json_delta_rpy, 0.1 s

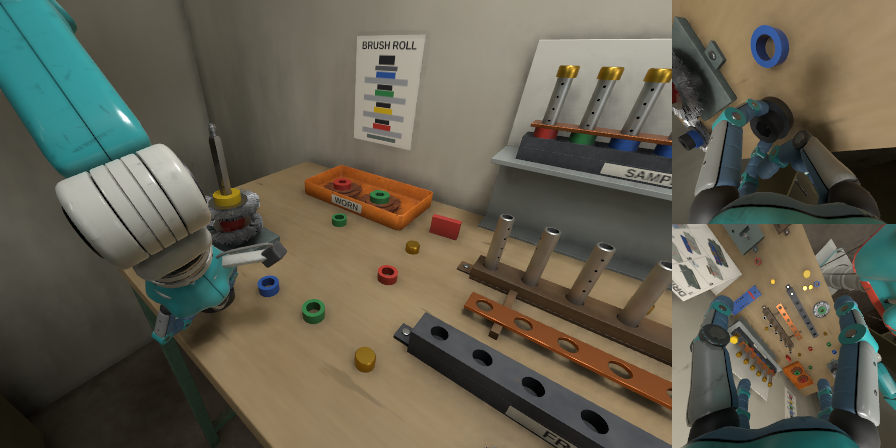R 354 -271 559, 0 0 -100, 0 100 0, 126, tips 0 -73 123, 72 0 123, 0 72 123, -72 0 123. L 320 316 17, 31 32 -89, 5 -94 -32, 0, tips 0 -23 85, 32 0 126, 0 -28 125, -19 0 91. Base. Head 28 31. Camera 155 42 304, 75 40 -52, 47 -88 0

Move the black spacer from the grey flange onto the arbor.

{"left": {"position": {"x": 0.1, "y": 0.0, "z": 9.0}}}
